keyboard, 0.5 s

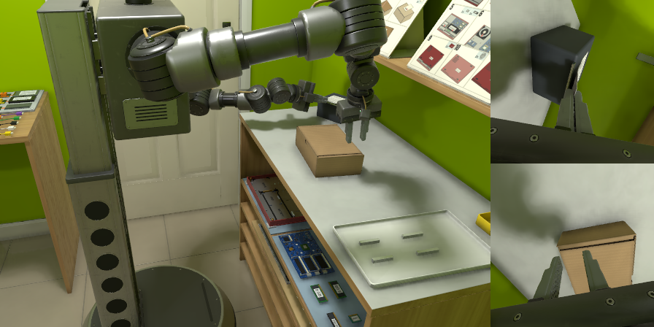R 326 497 1045, 11 98 19, -98 14 -15, 32. L 311 542 1473, 88 29 38, 22 -95 21, 0. Base. Camera 633, 1 49 87, 100 -1 0

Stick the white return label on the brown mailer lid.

L> a14 r47 s14
